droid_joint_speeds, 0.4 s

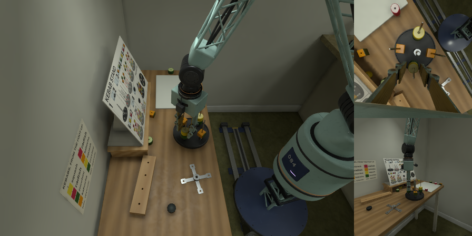R joints 24 36 124 0 20 121, 596 -253 98, 0 0 -100, -57 82 0, 50. Torso joints 158. Base. Camera 821 286 874, -20 -61 -77, -96 26 5

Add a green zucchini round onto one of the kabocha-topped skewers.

[0.05, -0.17, 0.02, 0.25, 0.08, -0.14, 0.72, 0.000, 0.000, 0.000, 0.000]
